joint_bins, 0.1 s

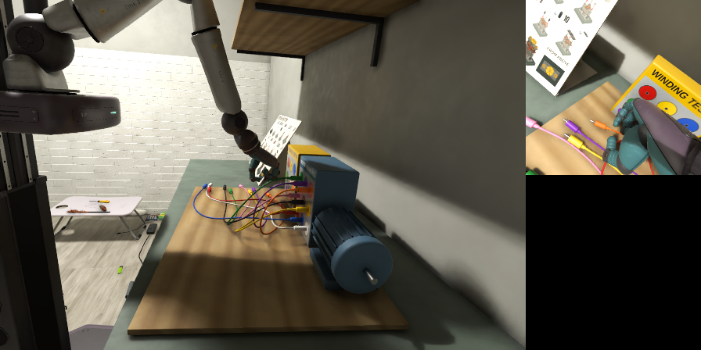R joints -15 61 6 98 -13 -16 12, 565 229 888, -4 14 -99, 94 34 1, 9, tips 18 30 106, 18 64 108, 6 43 74, -10 41 66, -22 39 60. Torso joints 829. Base. Camera 557 -652 1154, 0 97 -26, 100 1 6

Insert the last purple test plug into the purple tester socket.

128 133 129 122 129 129 129 25 128 128 128 128 128 128 128 128 128 128 128 128 128 128 128 128 128 128 128
